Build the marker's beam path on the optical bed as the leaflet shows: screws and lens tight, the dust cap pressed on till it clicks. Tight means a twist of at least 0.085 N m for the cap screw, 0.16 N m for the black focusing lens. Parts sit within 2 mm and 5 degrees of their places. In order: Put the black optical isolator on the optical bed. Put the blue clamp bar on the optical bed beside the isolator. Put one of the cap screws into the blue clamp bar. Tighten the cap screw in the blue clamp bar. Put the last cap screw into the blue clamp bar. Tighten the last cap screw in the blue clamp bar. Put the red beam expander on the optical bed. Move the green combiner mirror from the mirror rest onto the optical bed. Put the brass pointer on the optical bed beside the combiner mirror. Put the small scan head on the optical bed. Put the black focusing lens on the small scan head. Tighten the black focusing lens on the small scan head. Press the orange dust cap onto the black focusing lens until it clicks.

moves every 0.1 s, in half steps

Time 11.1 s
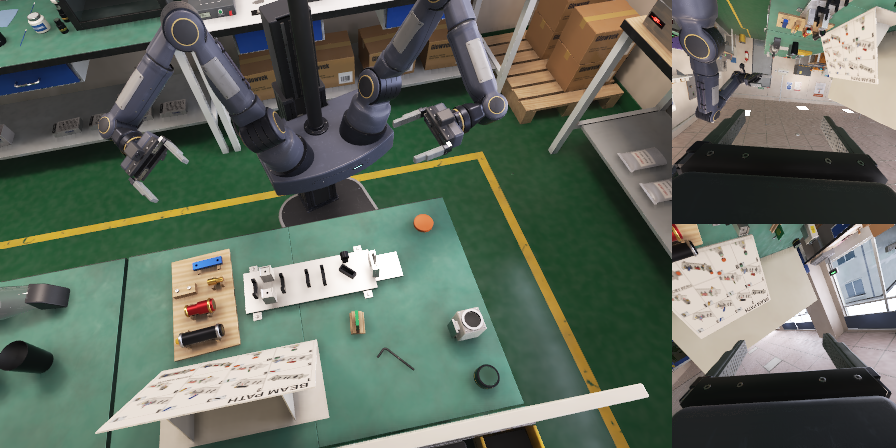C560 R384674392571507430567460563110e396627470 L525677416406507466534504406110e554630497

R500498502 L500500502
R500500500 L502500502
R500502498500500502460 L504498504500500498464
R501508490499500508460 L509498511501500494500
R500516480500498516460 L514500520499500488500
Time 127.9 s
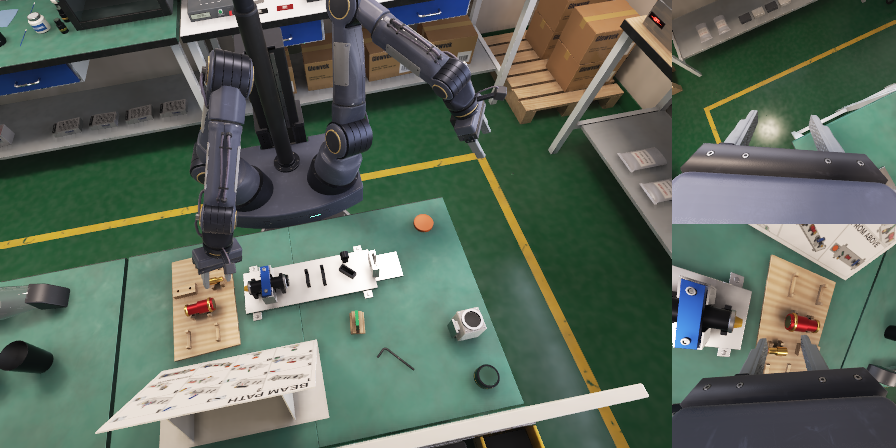C560 R399730348471591470426459446047e428630427 L582697429553584488467508406074e494630487

R474510491514434532500
R474510491514434532500
R474510491515436530500
R472512490516436533500
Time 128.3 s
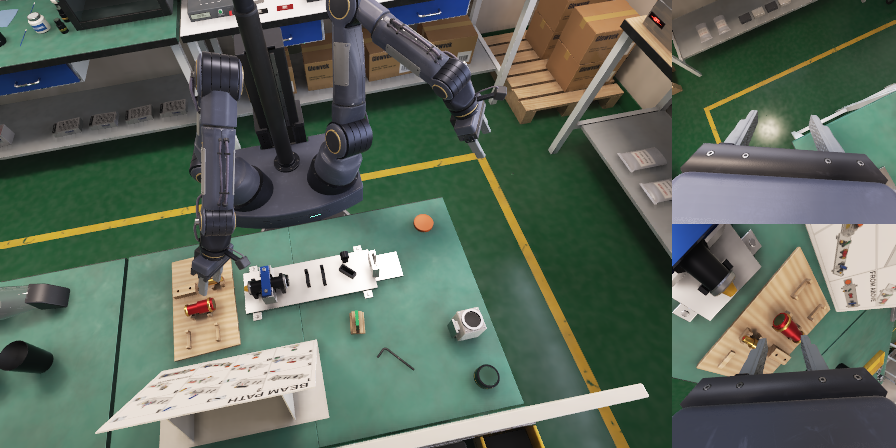C560 R394732346466587464473455415047e424628424 L582697429553584488467508406074e494630487

R474514489516442533500
R476516490516448529500
R478518490513458524500
R482516492509470518500
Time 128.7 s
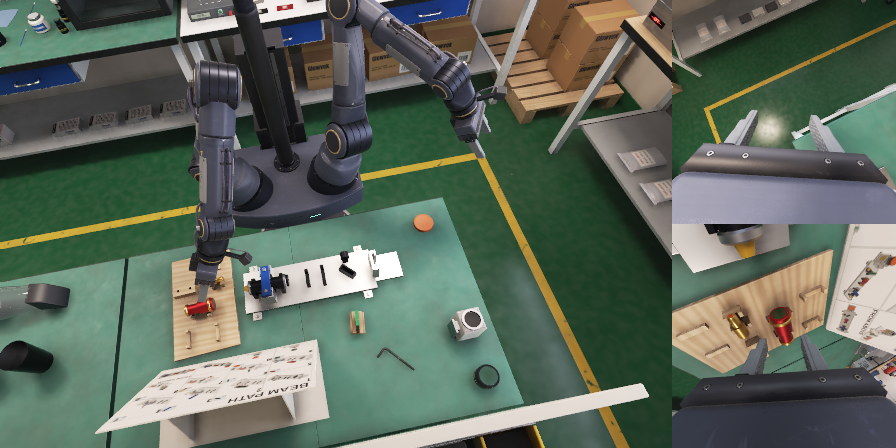C560 R389736343462584461515463408047e424628418 L582697429553584488467508406074e494630487

R487514494505482510500
R491510495502492505500
R492506497
R496502499
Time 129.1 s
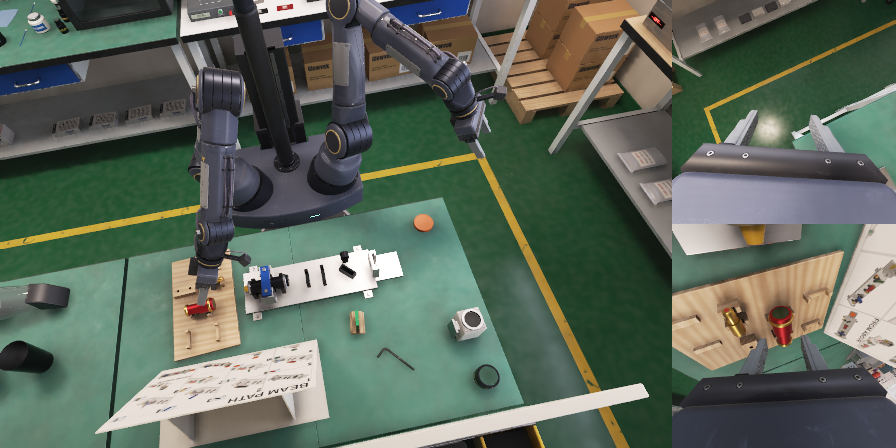C560 R387738342461583460522466409047e425630414 L582697429553584488467508406074e494630487

hold
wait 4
R498504499
R494508498500498500500
R490518492
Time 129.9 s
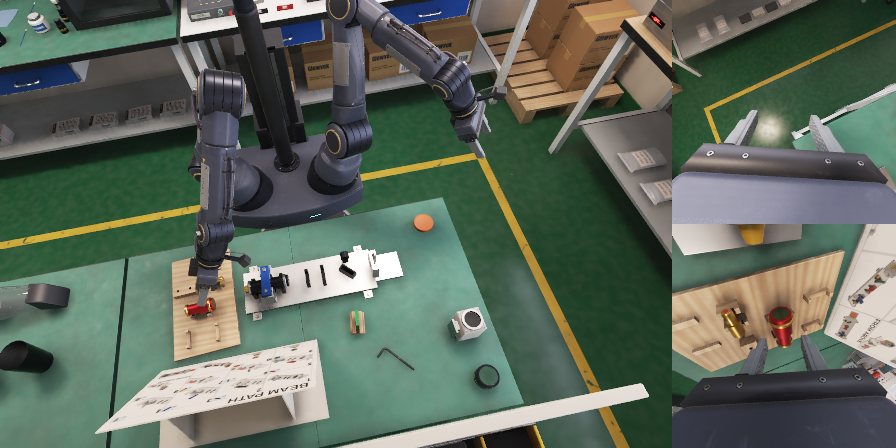C560 R387739342461583460522466409047e426630413 L582697429553584488467508406074e494630487

R485530488
R482538485
R482538485
R485530488
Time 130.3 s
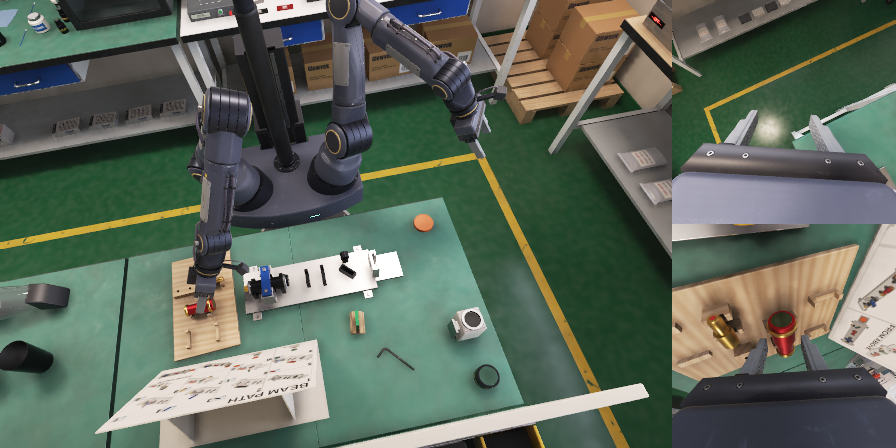C560 R384747339461583460522466409047e429635403 L582697428553584488467508406074e494630487

R488520492
R493510496
R496504499
hold
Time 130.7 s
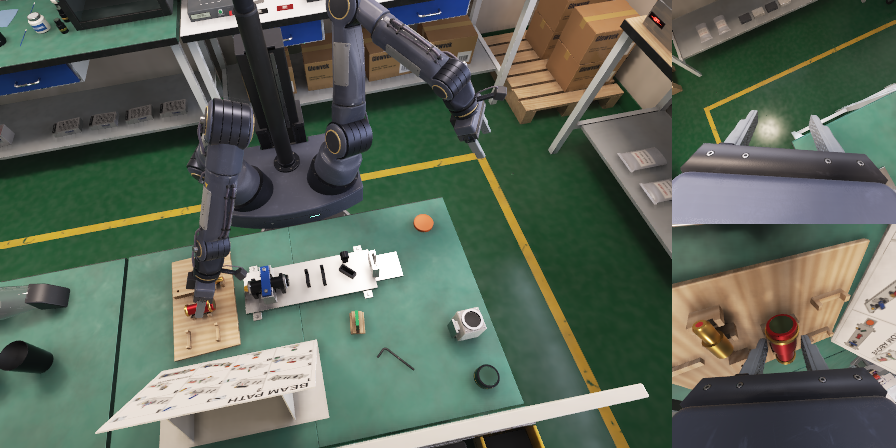C560 R382750337462583460522466409047e430637399 L582697428553584488467508406074e494630487

R498500499500498500500
R498500499500498500460
R499498502500500500460
R499498502500500500460
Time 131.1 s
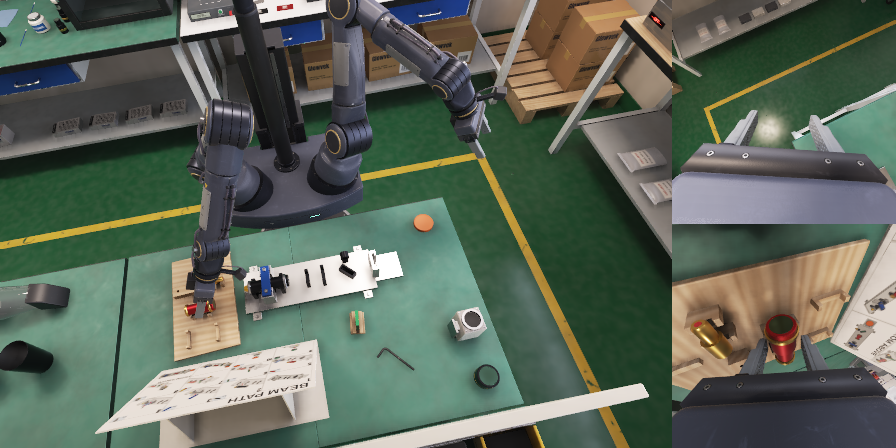C560 R382750337462583459523466409047e429637399 L582697428553584488467508406074e494630487

hold
R497500501
hold
hold
hold
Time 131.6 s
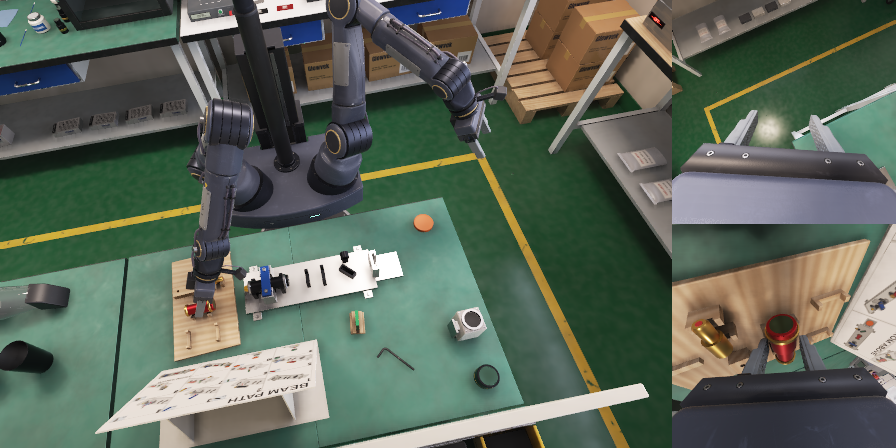C560 R382750337462583459523466409037e429637399 L582697428553584488467508406074e494630487

R499500502500500500460
R499500502500500500490
R499500502500500500490
R497500501500500500490
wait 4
R499498502
R499496502
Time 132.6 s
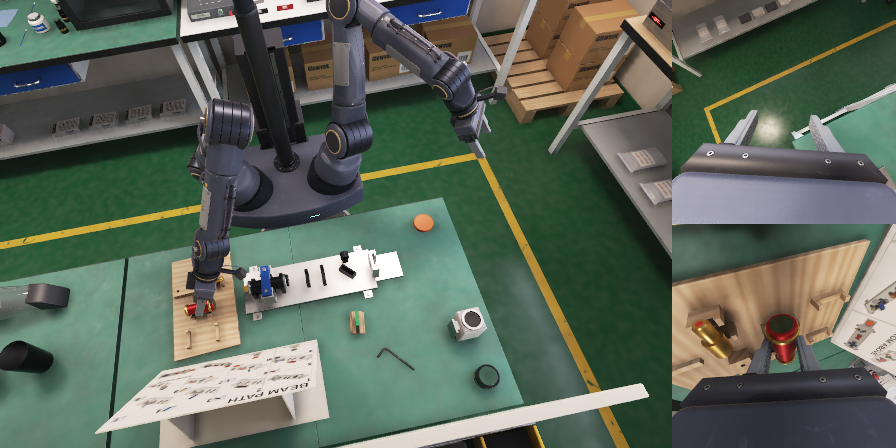C560 R382750337462583459523466409035e430637399 L582697428553584488467508406074e494630487

R497488501
R500480500
R504470501
R508458503
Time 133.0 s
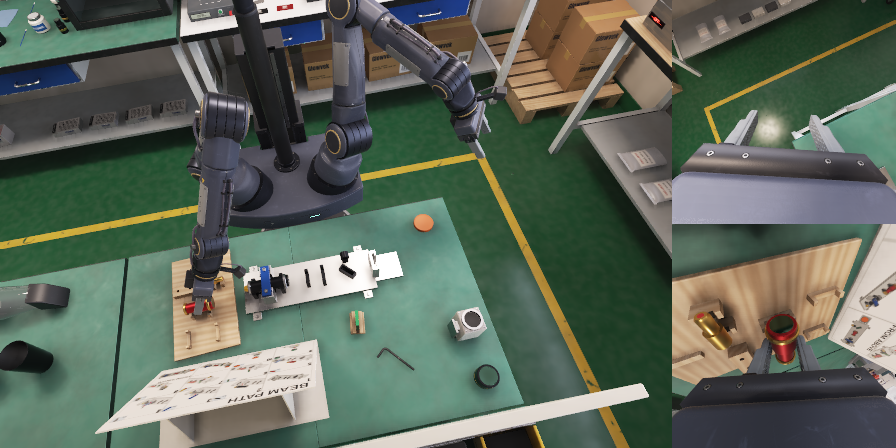C560 R383746337462583459523466409035e427634403 L582697428553584488467508406074e494630487

R517446506e481472555
R530442510498502499500
R548436514
R560434516500502500500
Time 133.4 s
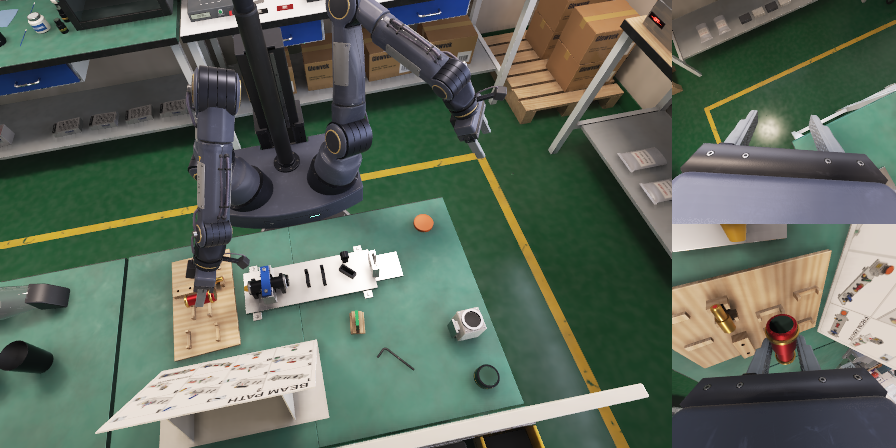C560 R389733339462583459522465409035e423628417 L582697428553584488467508406074e494630487

R570438518
R580442519500502500500
R585450523
R589460524500502500500e520508547
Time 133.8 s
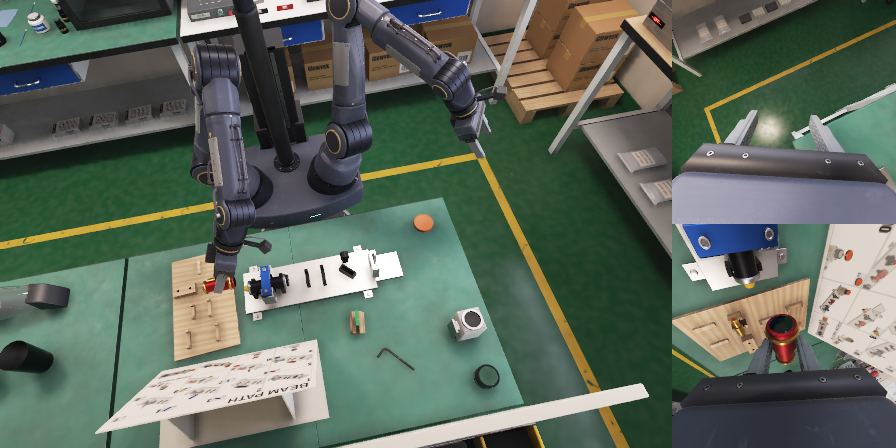C560 R407720344461583460521465409035e422627431 L582697429553584488467508406074e494630487

R593472525e532514536
R597484525500502500500e537518528
R595496524500502500500e542522519
R597510525500502500500e538522507
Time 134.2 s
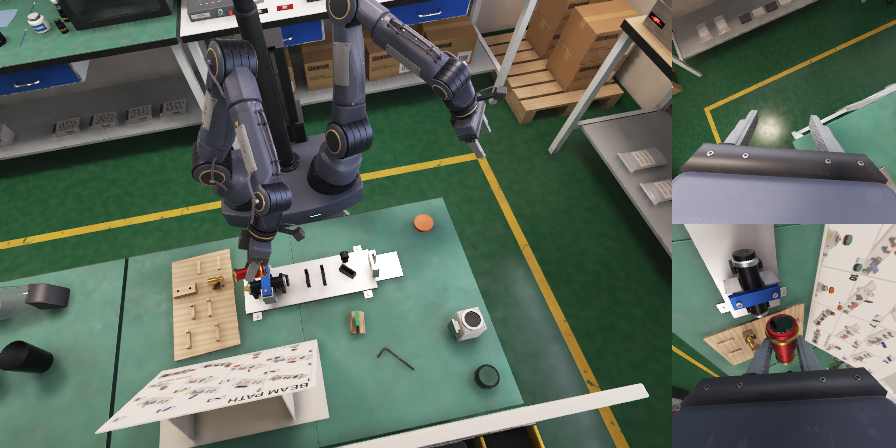C560 R427716349460583460520466408035e430630438 L582697429553584488467508406074e494630487

R595524524500502500500e535520495
R590534522e546528495
R586544521501502498500e556536498
R580550521501502498500e556540498
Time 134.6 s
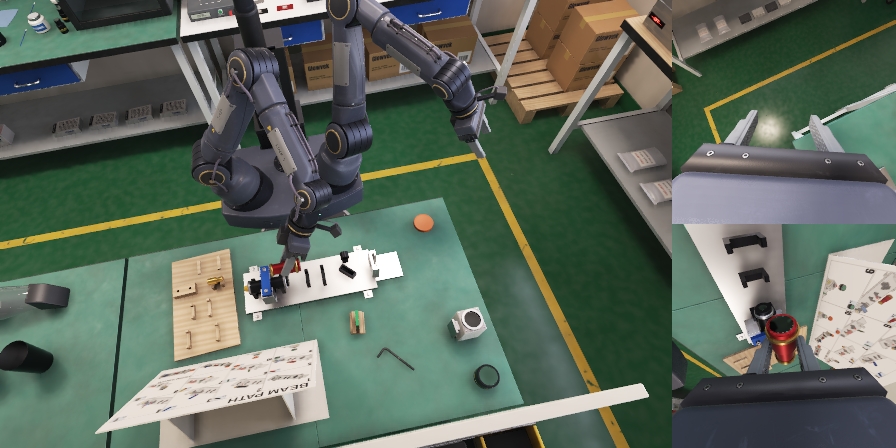C560 R448724354459583461518466408035e440637438 L582697429553584488467508406074e494630487

R568554519e552542497
R558556516e547540497
R538548511501502498500
R525540507
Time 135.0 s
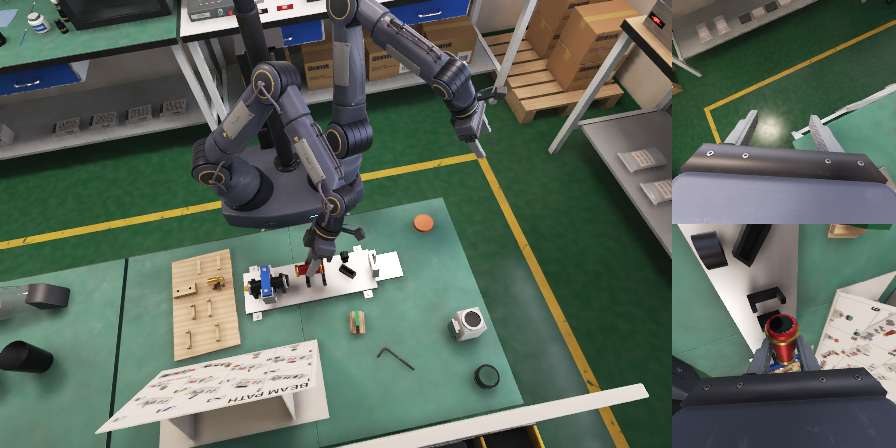C560 R461735358459583462517466408035e451645437 L582697429553584488467508406074e494630487

R511528504
R505518504
R499508502
R498502499
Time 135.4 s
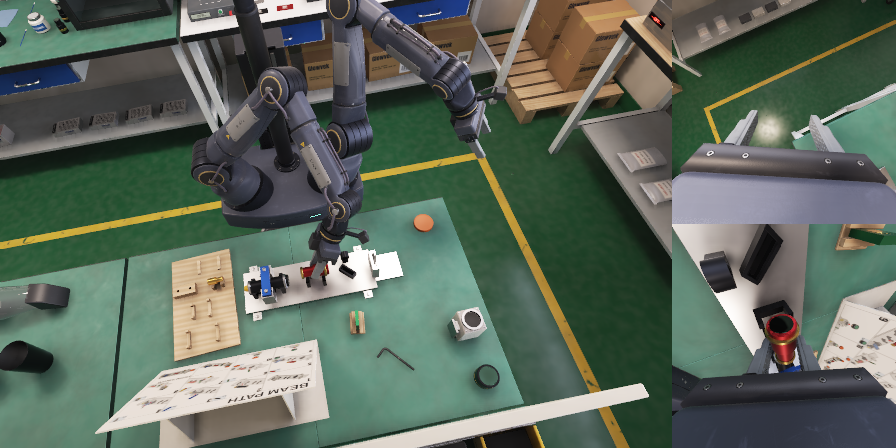C560 R463740358459583462517466407035e453648436 L582697429553584488467508406074e494630487

R498500499
hold
hold
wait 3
R499502502
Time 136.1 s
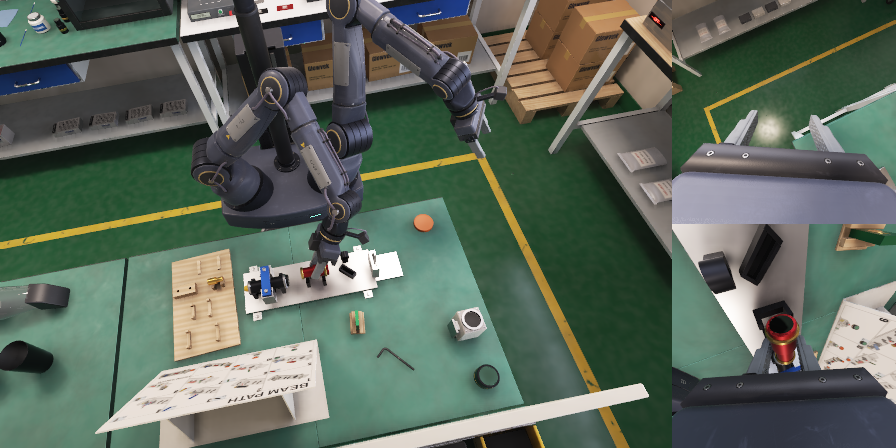C560 R463740358459583462517466407035e453648436 L582697429553584488467508406074e494630487

R500508500
R498512499499500502500
R498514499
R497516501
